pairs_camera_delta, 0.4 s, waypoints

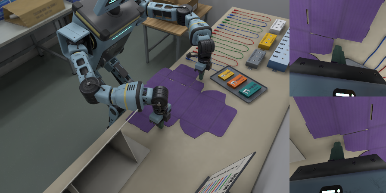R 79 142 1103, 7 68 73, 60 -61 51, 0. L 327 -112 1315, 6 70 72, 60 -60 53, 0. Base. Camera 913, -7 -69 -72

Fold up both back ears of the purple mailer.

R: position x=+0 y=+10 z=+9 rotation rx=-0.4 ry=+0.2 rz=-0.2 grip=+1 | L: position x=+1 y=+11 z=+11 rotation rx=+0.3 ry=+0.4 rz=-0.5 | base forward=+0 left=+0 turn_left=+0.0
